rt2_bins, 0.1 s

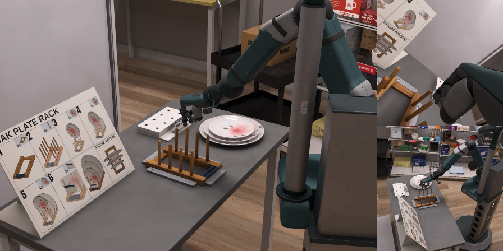R 365 492 141, 14 22 -96, 53 81 26, 0, tips 21 45 81, 17 48 125, 6 44 74. Base. Camera -1222 312 939, 89 10 -45, 11 -99 0

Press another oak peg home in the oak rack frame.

0 128 128 124 128 128 128 255 128 128 128 128 128 128 128 128 128 128 128 128
